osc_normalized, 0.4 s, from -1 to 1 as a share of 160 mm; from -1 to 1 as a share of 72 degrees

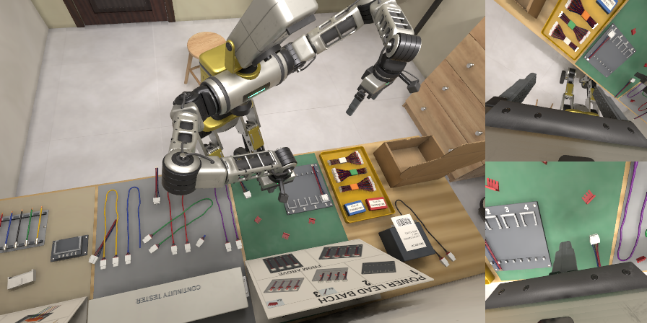R 375 -118 79, 1 -1 -100, -31 -95 0, 0. L 367 226 305, 0 0 -100, 0 -100 0, 110. Base. Camera 543 -455 914, -33 34 -88, 61 79 8

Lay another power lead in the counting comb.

[-0.206, -0.249, -0.092, 0.001, -0.007, 0.049, 0.27, 0.000, 0.000, 0.000, 0.000, 0.000, 0.000, -1.00, 0.000, 0.000, 0.000]
